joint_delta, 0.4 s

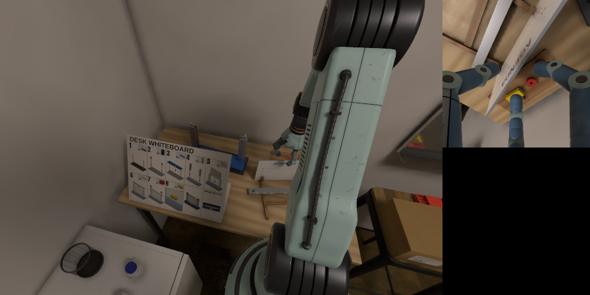R joints 58 28 117 7 33 -24, 225 -371 185, 0 0 -100, 76 -65 0, 49, tips 0 -32 147, 28 16 147, -29 16 147. Torso joints 315. Base. Camera 28 158 805, 50 -44 -75, -66 -75 0

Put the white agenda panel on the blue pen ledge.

R496564502516435486496t500501500i498499500m502499500 B500500500
